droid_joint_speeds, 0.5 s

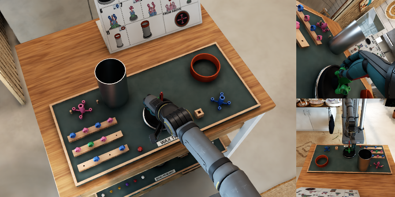R joints -18 -13 -14 122 -8 22 -5, 495 25 87, 20 -10 -98, 97 19 18, 3, tips 13 31 104, 19 49 105, 6 45 105. Torso joints 424. Base. Camera 103 209 968, 43 -19 -88, -41 -91 -1

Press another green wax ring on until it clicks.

[0.07, 0.01, 0.12, -0.14, -0.15, 0.18, 0.22, 0.73, 0.000, -0.015, 0.000, 0.000, 0.012, 0.000, -0.001, 0.021, 0.000, 0.000, 0.000, 0.000, 0.000]
